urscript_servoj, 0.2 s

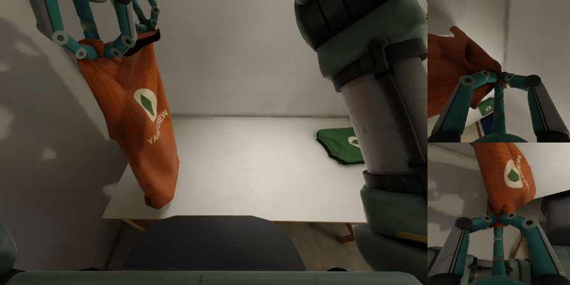R joints 120 -5 -55 89 -125 120 28, 359 180 1470, 31 45 -84, -74 -44 -51, 5, tips 0 -12 145, 8 3 142, -10 5 143. L joints 134 29 -100 77 -111 108 43, 587 180 1462, 50 -2 -87, 76 50 42, 3, tips 0 10 144, 8 -4 143, -7 -4 143. Torso joints 506. Base. Head 0 48. Camera 106 2 1539, 67 0 -75, 0 -100 0
servoj([2.0925, -0.0891, -0.9651, 1.5509, -2.1771, 2.0900, 0.4888]) # right
rq_move(246) # right
set_thumb([0.000, -0.012, 0.145]) # right
set_index([0.008, 0.003, 0.142]) # right
set_middle([-0.010, 0.005, 0.143]) # right
servoj([2.3430, 0.5052, -1.7472, 1.3510, -1.9347, 1.8823, 0.7483]) # left
rq_move(250) # left
set_thumb([0.000, 0.010, 0.144]) # left
set_index([0.008, -0.004, 0.143]) # left
set_middle([-0.007, -0.004, 0.143]) # left
set_torso([0.506])
set_base([0.000, 0.000, 0.0000])
set_head([0.0008, 0.8365])

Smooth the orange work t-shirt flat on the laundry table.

servoj([2.0861, -0.1125, -0.9638, 1.5302, -2.1838, 2.0675, 0.4942]) # right
rq_move(244) # right
set_thumb([0.000, 0.006, 0.133]) # right
set_index([-0.012, -0.007, 0.128]) # right
set_middle([0.013, -0.007, 0.127]) # right
servoj([2.3500, 0.5212, -1.7640, 1.3663, -1.9521, 1.8838, 0.7458]) # left
rq_move(238) # left
set_thumb([0.000, -0.007, 0.134]) # left
set_index([-0.014, 0.007, 0.127]) # left
set_middle([0.014, 0.008, 0.127]) # left
set_base([0.000, 0.000, 0.0002])
set_head([-0.0008, 0.8359])
